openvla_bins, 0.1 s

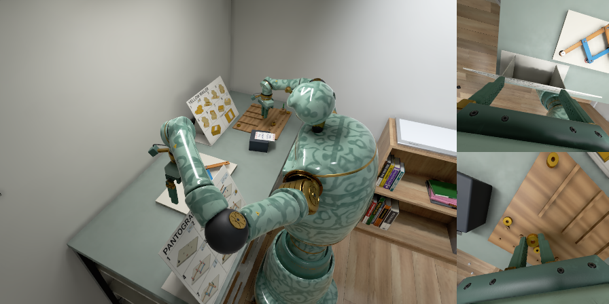R 230 -237 1624, -1 77 64, -41 -59 70, 22. L -136 111 804, -1 78 63, 43 -56 71, 110. Base. Camera 937, 1 -78 -63

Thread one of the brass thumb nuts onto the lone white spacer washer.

119 124 107 128 124 124 0 128 128 128 128 128 128 255 128 128 128
